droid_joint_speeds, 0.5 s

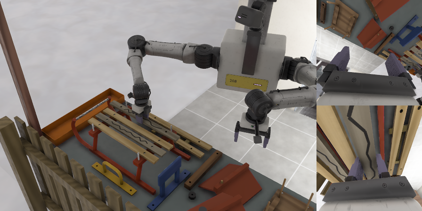R joints 79 95 -94 123 -97 77 -39, 331 -483 185, 0 0 -100, -93 37 0, 35. L joints 110 16 -95 70 108 -97 54, 599 63 436, 0 0 -100, 0 -100 0, 94. Torso joints 339. Base. Camera 1547 32 1298, -74 -26 -62, -32 95 -2

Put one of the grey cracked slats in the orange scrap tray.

[0.00, -0.07, 0.01, 0.00, 0.00, 0.02, 0.05, 0.74, 0.00, 0.00, 0.00, 0.00, 0.00, 0.00, 0.00, 0.00, 0.000, -0.004, -0.010, -0.021]
